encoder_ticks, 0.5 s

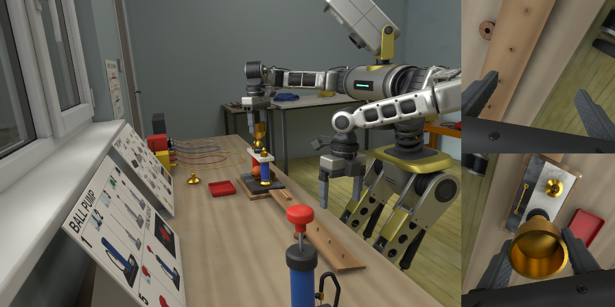R joints 96 31 -83 94 -84 99 -65, 459 -114 229, 0 1 -100, 79 62 1, 58. L joints 113 75 -126 123 -95 72 -30, 361 315 100, 7 -2 -100, -97 -23 -6, 97. Torso joints 335. Base. Camera 767 1084 463, -16 -95 -25, -98 18 -8
3138,2404,1103,3115,1088,3177,1309,58,3329,2900,615,3442,968,2863,1708,97,335,0,0,2048

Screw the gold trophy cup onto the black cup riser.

3117,2403,1127,3115,1075,3192,676,48,3329,2900,615,3443,968,2864,1709,97,335,0,0,2048
